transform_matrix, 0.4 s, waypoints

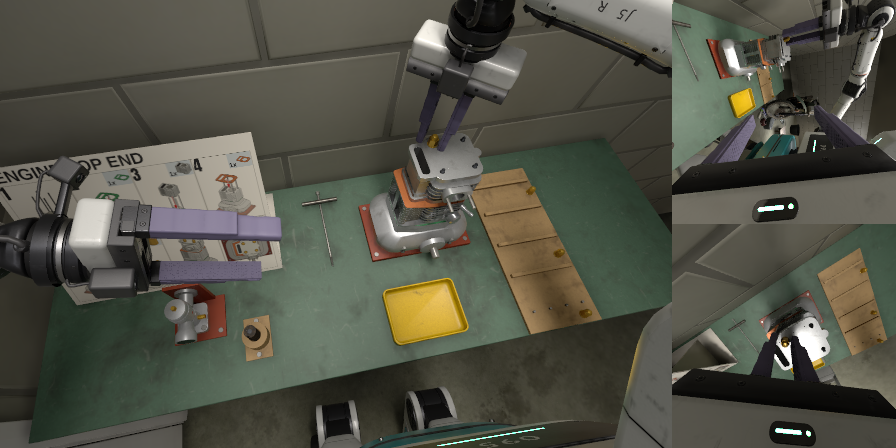R 550 -77 275, 0 0 -100, -58 -81 0, 26. L 360 201 334, 0 -94 -34, 1 -34 94, 110. Base. Camera 204 136 708, 44 -7 -90, -14 -99 1
right matrix: 0.814 -0.581 -0.001 0.550 -0.581 -0.814 0.001 -0.077 -0.001 -0.001 -1.000 0.275; gripper: 0.026
left matrix: 1.000 0.014 -0.002 0.360 0.003 -0.341 -0.940 0.201 -0.013 0.940 -0.341 0.334; gripper: 0.110
base: 0.000 0.000 0.000

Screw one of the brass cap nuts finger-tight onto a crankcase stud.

right matrix: 0.971 0.240 -0.002 0.549 0.240 -0.971 0.000 -0.077 -0.002 0.000 -1.000 0.275
left matrix: 1.000 0.014 -0.002 0.360 0.002 -0.341 -0.940 0.201 -0.014 0.940 -0.341 0.334
